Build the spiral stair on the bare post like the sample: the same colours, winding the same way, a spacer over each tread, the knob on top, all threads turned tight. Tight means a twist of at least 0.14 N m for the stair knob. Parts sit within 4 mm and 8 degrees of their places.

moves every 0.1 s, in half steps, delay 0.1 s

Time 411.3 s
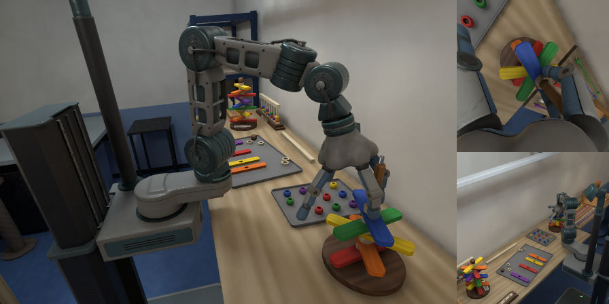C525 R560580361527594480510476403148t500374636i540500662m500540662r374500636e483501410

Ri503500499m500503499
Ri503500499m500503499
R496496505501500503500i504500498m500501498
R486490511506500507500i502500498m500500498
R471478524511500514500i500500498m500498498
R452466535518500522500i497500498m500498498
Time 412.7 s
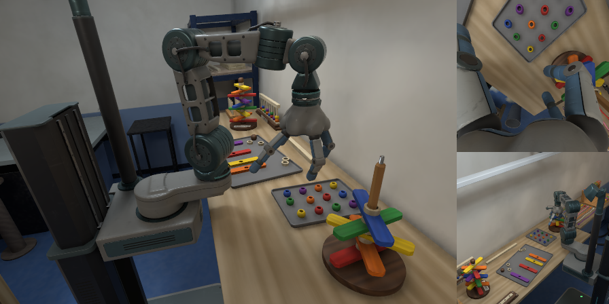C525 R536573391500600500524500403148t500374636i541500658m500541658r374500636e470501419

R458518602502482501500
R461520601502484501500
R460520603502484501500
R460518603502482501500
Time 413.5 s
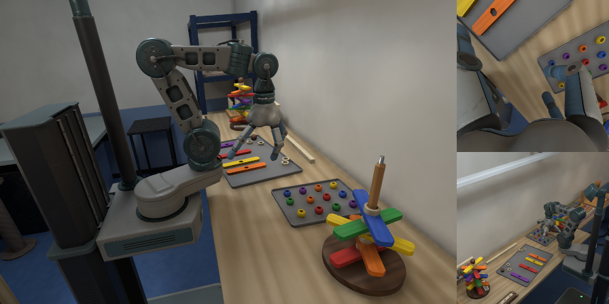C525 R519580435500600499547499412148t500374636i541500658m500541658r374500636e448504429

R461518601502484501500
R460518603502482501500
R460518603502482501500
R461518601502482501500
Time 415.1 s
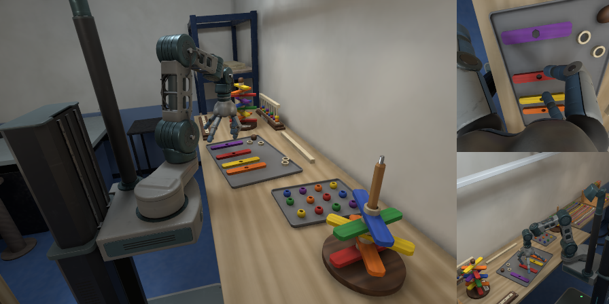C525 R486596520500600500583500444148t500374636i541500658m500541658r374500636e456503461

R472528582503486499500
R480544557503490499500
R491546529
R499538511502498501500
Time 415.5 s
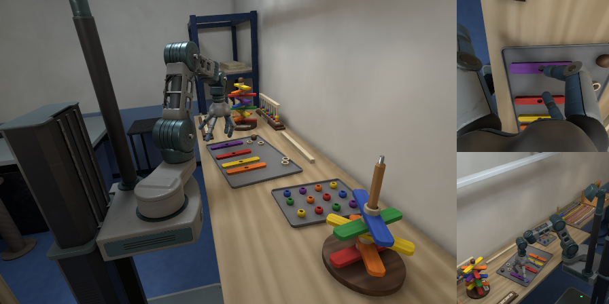C525 R479602537500600500588500453148t500374636i541500658m500541658r374500636e457508476

R504524502
hold
R501502498
R501500498
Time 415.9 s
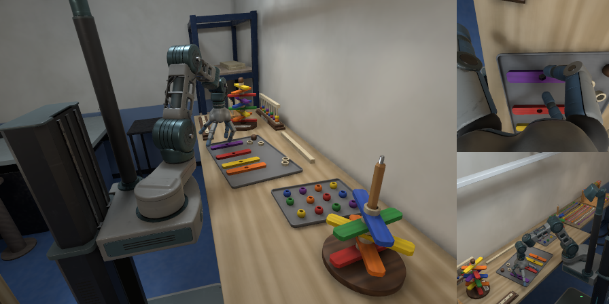C525 R479608539500600500588500453148t500374636i541500658m500541658r374500636e458510478

hold
hold
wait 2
R500508500
R497518501
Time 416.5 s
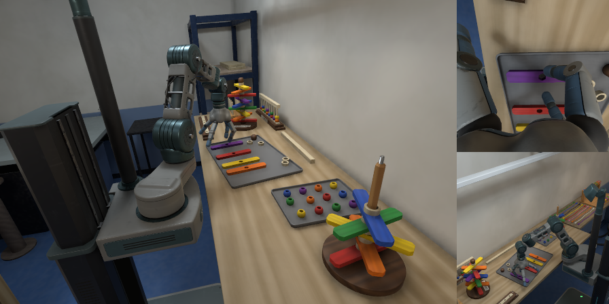C525 R479608539500600500588501453148t500374636i541500658m500541658r374500636e458510478

R497526501
R497528501
R500524500
R501518498
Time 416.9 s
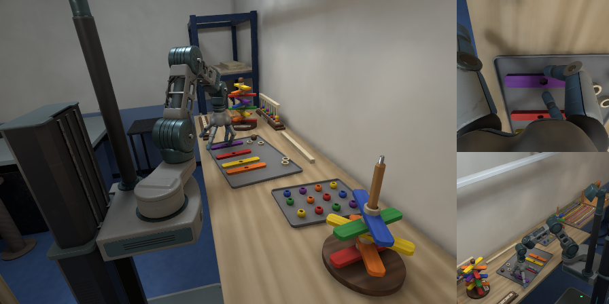C525 R479614539500600500588501453148t500374636i541500658m500541658r374500636e458511480

R501510498
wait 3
Ri496500501m500496501
hold
Ri496500501m500496501
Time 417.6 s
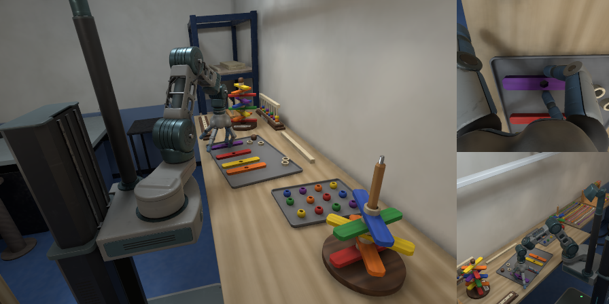C525 R479615539500600500588501453148t500374636i540500658m500540658r374500636e459512481

Ri496500501m500496501
Ri496500501m500496501
Ri496500501m500496501
Ri496500501m500496501
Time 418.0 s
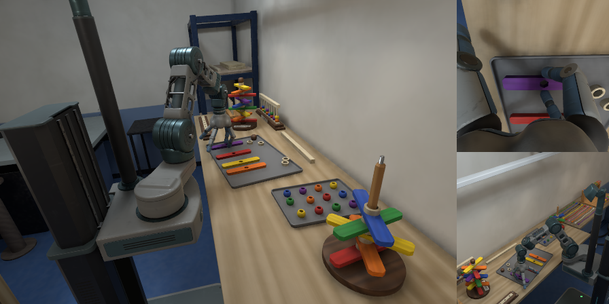C525 R479615539500600500588501453143t500374636i535500659m500535659r374500636e459512481

Ri496500501m500496501
Ri496500501m500496501
Ri496500501m500496501
hold
Ri496500501m500496501
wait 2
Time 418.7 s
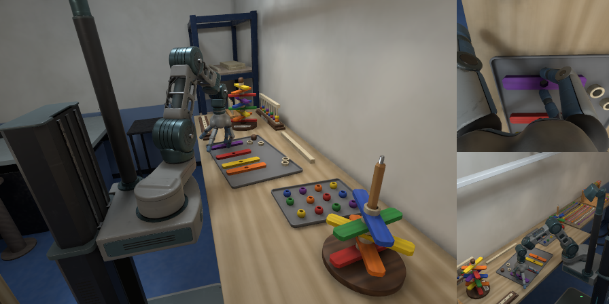C525 R479615539500600500588500453140t500374636i532500662m500532662r374500636e459511481

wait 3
R500502500
R500500500
hold
R500498500500500500500
Ri495500499m500495499
R500496500
R500492500m500494499
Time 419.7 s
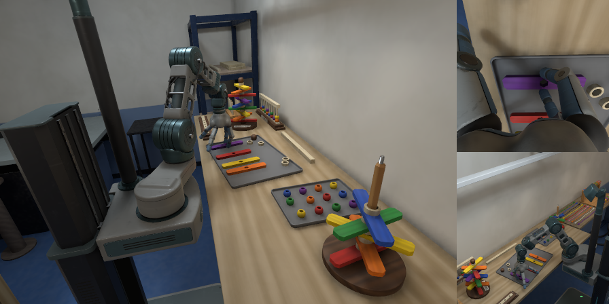C525 R479615539500600500588500453140t500374636i532500663m500532663r374500636e458511481

R500486500
R500482500
R501482498
R501486498
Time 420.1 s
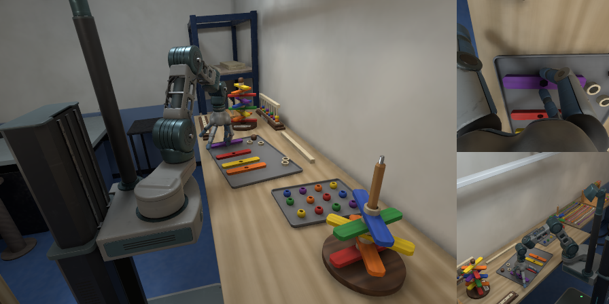C525 R479612539500600500588500453139t500374636i532500663m500532663r374500636e458511480

hold
hold
hold
R500500500
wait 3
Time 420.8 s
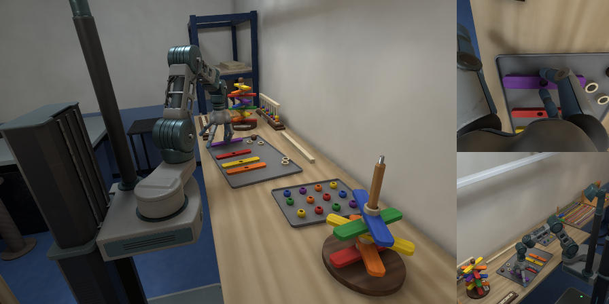C525 R479611539500600500588500453139t500374636i532500663m500532663r374500636e458510479

R502482496
R504466491
R514452467500506500500
R523450442500510500500
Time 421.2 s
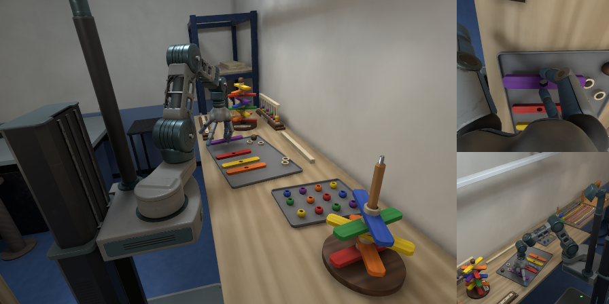C525 R480606537500600500588500453139t500374636i532500663m500532663r374500636e458509477

R533450421500512500500
R536452411498514499500
R540454406498516499500
R540454406497514501500
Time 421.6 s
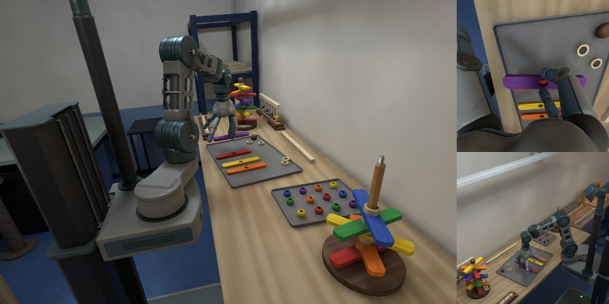C525 R486596521500600501583500445139t500374636i532500663m500532663r374500636e457503463

R540454406497514501500
R540454406497516501500
R538454405498516499500
R539454403498514499500e476502444
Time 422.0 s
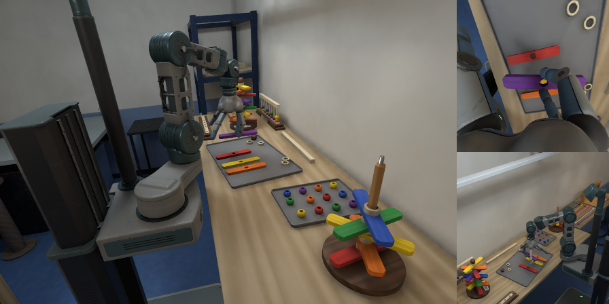C525 R495586502500600500577500436139t500374636i532500663m500532663r374500636e454500448

R540454406497514501500e476504453
R540454406499516502500
R542456407499516502500
R541456404498516499500
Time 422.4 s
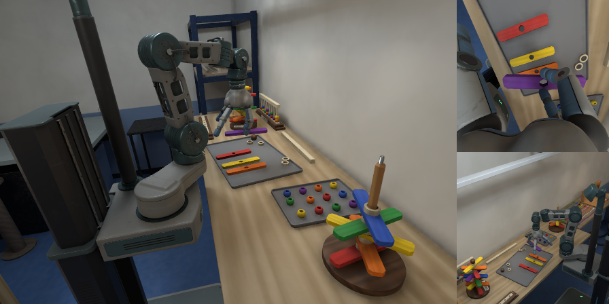C525 R503577482500600501570501428139t500374636i532500663m500532663r374500636e449501436

R540454406498516499500
R540454406497514501500
R543454405497514501500
R544454408498516499500
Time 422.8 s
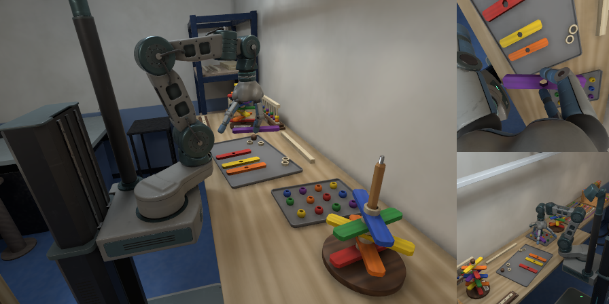C525 R511567462500600501562500421139t500374636i532500663m500532663r374500636e446503431

R542454407500516500500
R542454407499516502500
R543454405499516502500
R542454407500514500500
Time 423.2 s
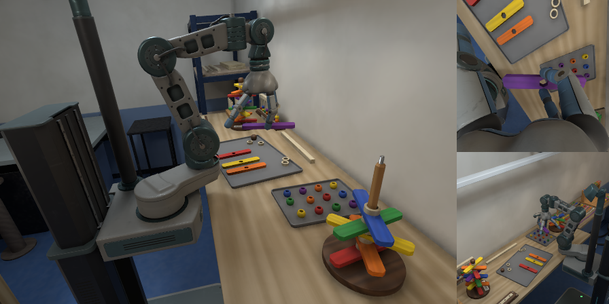C525 R520558443500600500552500415139t500374636i532500663m500532663r374500636e449504429

R542454407500514500500
R543456405498516499500
R543458405498516499500
R541460404497516501500
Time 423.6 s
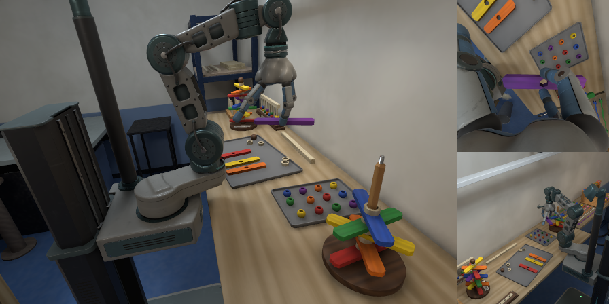C525 R528548424500600500543500410139t500374636i532500663m500532663r374500636e457502427

R542464402499514502500
R543470401500514500500
R543476399498516499500
R543482399498516499500
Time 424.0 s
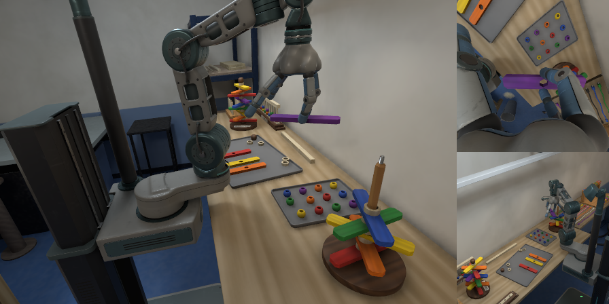C525 R537541403500600501533501406139t500374636i532500663m500532663r374500636e470501421

R546490398498516499500
R546496398498516499500
R544502397498516499500
R543508399498514499500
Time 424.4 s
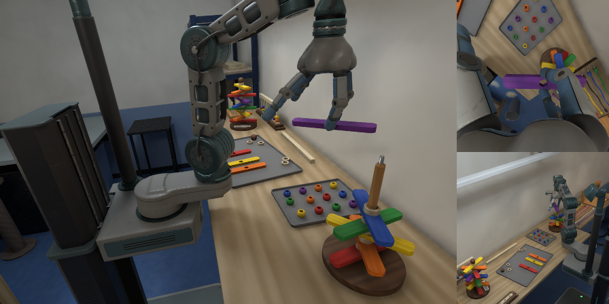C525 R546539382499600500522500402139t500374636i532500663m500532663r374500636e484501410

R545514400498514499500
R544516402499514497500
R540514411501514498500
R532512422500512500500
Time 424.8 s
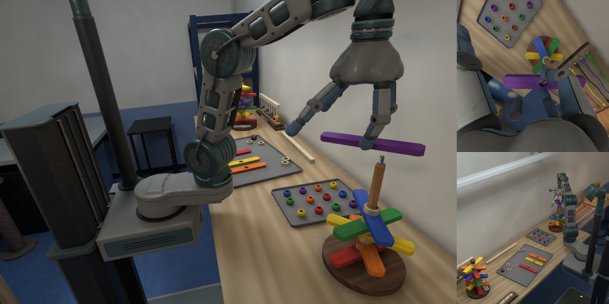C525 R555542361500600500512500401139t500374636i532500663m500532663r374500636e496503396

R524508445498508499500
R515506467498504499500
R507502486
hold
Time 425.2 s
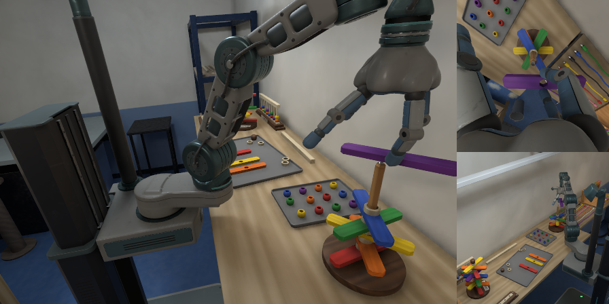C525 R560543351499600500507500400139t500374636i532500663m500532663r374500636e504507386

R500498500
hold
hold
hold
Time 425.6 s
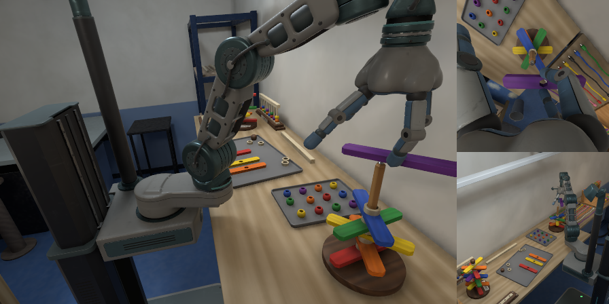C525 R560543350500600500507500400139t500374636i532500663m500532663r374500636e505508386

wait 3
R502502514
R503504530
R505506546
R504508548
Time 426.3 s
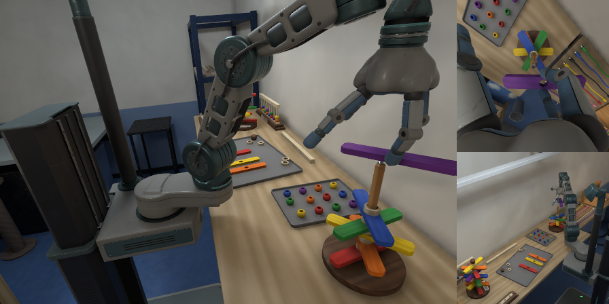C525 R560544353500600500507500400139t500374636i532500663m500532663r374500636e504507388

R503518537
R502526519
R500528504
R500524500
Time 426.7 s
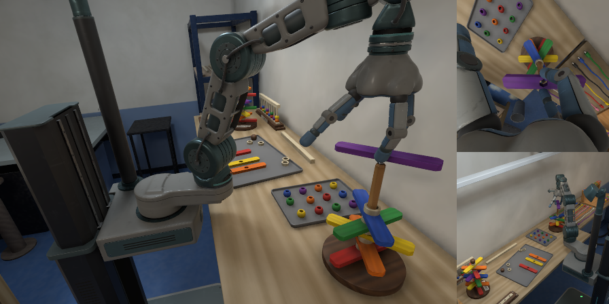C525 R561547361500600500507500400139t500374636i532500663m500532663r374500636e501505394

R499520502
R499516502
R500510500
hold
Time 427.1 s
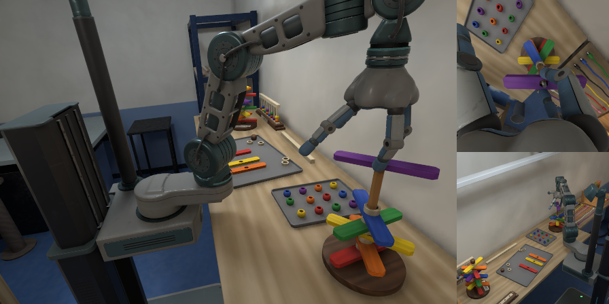C525 R561552361500600500507500400139t500374636i532500663m500532663r374500636e500505395

R500500500
hold
hold
R500516500
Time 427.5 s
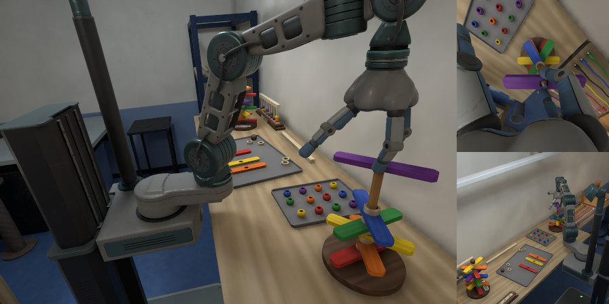C525 R561552361500600500507500400139t500374636i532500663m500532663r374500636e500505395

R500536500
R500562500501500498500
R500578500e488494507
R499572502499500497500e489494508
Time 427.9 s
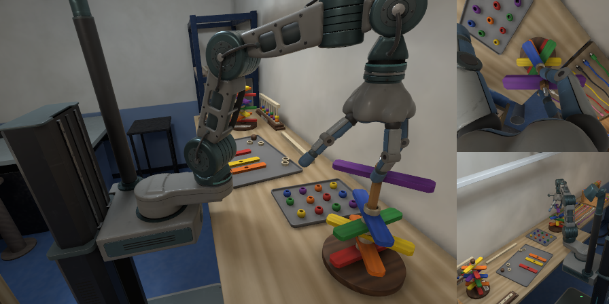C525 R561560361500600500507500400139t500374636i532500663m500532663r374500636e499505396

R499556502495500496500e488494512
R496536503490500489500
R496522503485500484500
R496514505483500481500
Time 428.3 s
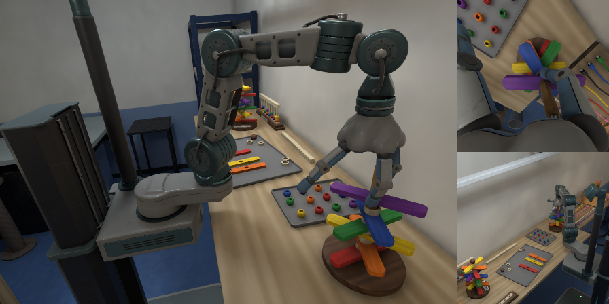C525 R561572361504600497507497400139t500374636i532500663m500532663r374500636e496503399

R496514505481500480500
R496514503482500478500
R496514503483500481500
R496510503487500485500
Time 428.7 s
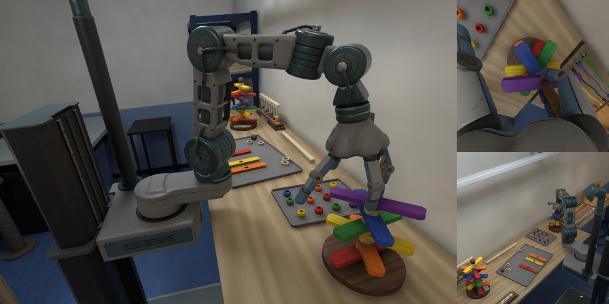C525 R561575361518597484505483402139t500374636i532500663m500532663r374500636e487501407

R499506502491500491500
R500502500495500496500
R500502500
hold
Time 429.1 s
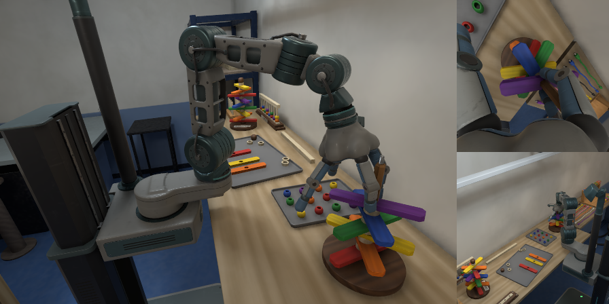C525 R560577361526594477503476403139t500374636i532500663m500532663r374500636e483500411

hold
Ri504500499m500504499
hold
Ri504500499m500504499
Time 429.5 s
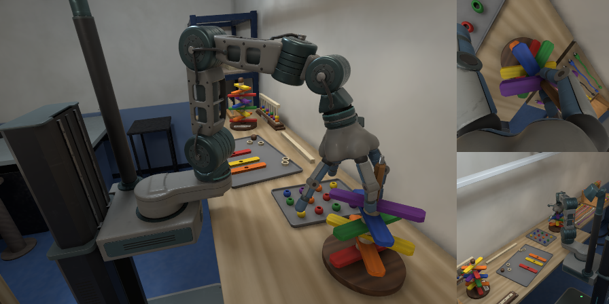C525 R560577361526594477503476403140t500374636i532500663m500533663r374500636e483500411

Ri504500499m500505499
Ri504500499
Ri504500499m500504499
Ri504500499m500504499
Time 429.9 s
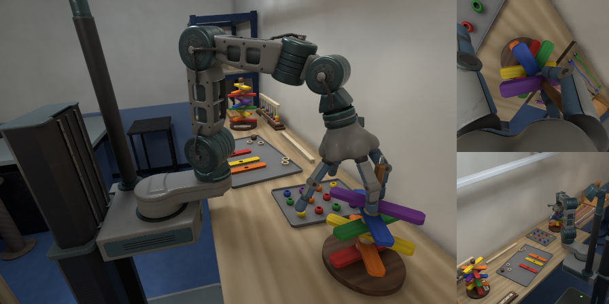C525 R560577361526594477503476403145t500374636i537500662m500538662r374500636e483500411

Ri504500499m500504499
Ri504500499m500504499
Ri504500499m500504499
Ri503500499m500503499
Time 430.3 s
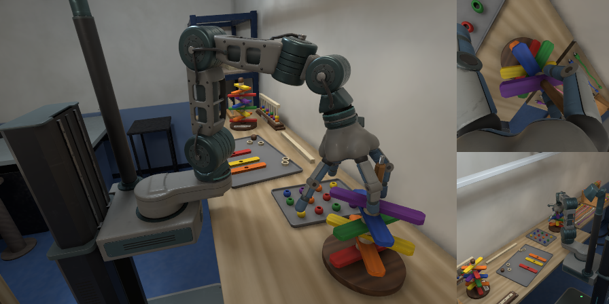C525 R560577361526594477503476403150t500374636i542500661m500542661r374500636e483500411

Ri501500499m500501499
Ri499500499m500500499
R496496503502500501500i497500498m500496498
R491490509506500507500
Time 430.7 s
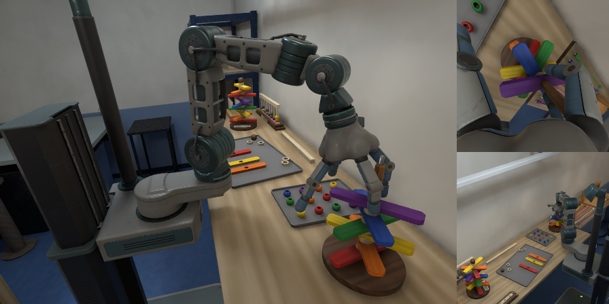C525 R560577361526594478504476403152t500374636i543500659m500544660r374500636e483500411

R482482516511500514500m500497498
R473472525518500522500m500499499
R467464533525500527500
R469462543526496530500
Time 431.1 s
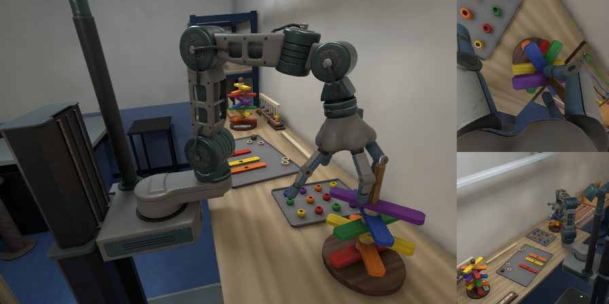C525 R556572366515598487506486401148t500374636i541500658m500541658r374500636e483500410

R484468557519486525500
R505478573512476517500
R515490589507468508500
R512504596503462504500
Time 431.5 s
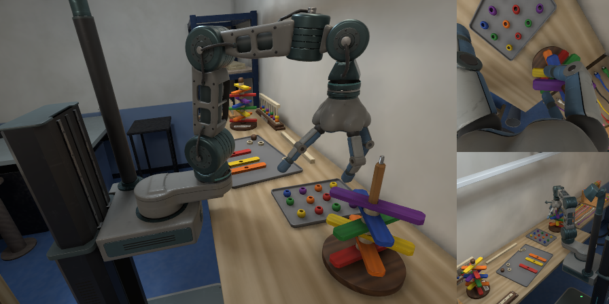C525 R553566379501600499519499402148t500374636i541500658m500541658r374500636e487501409

R501518596502460501500
R493526599500460500500
R489532599500460500500
R484534599500460500500
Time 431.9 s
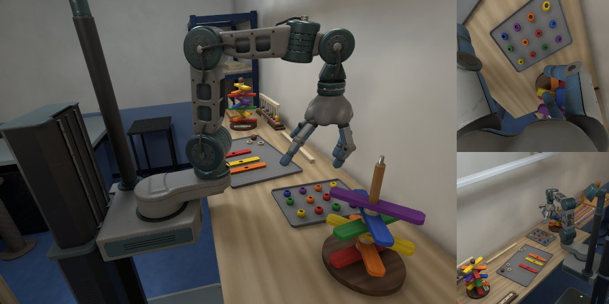C525 R554571399500600499546499411148t500374636i541500658m500541658r374500636e484501415

R482536598502462501500
R481536595502462501500
R483536596500460500500
R482536598501460498500
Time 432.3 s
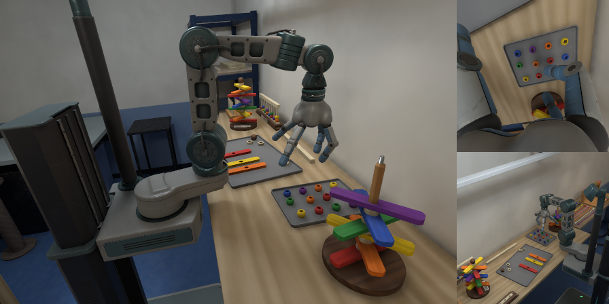C525 R550578420500600499569500427148t500374636i541500658m500541658r374500636e479500422

R484536599503460499500
R485534597502462501500
R486536595500462500500
R485536597500462500500
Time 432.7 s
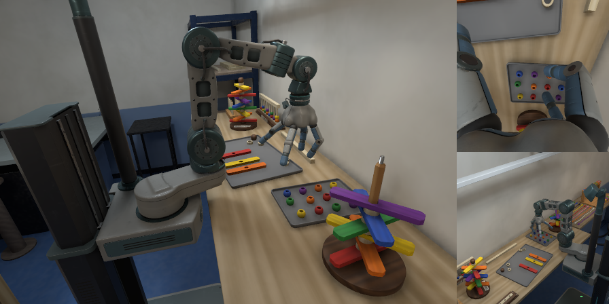C525 R547586440500600500586500450148t500374636i541500658m500541658r374500636e478500427

R484536599502460501500
R487536598502460501500
R490536597501460498500
R488536596501462498500
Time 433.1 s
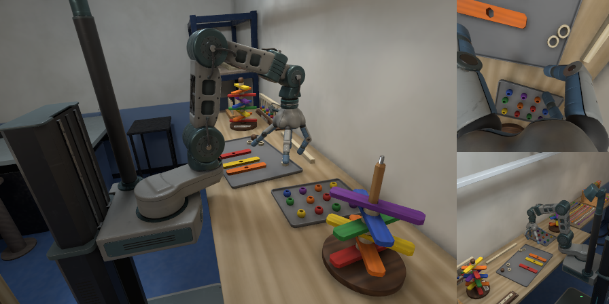C525 R544593460500600499597500476148t500374636i541500658m500541658r374500636e482501434

R490542582503468499500
R493552557502478501500
R497552530502488501500
R499542511
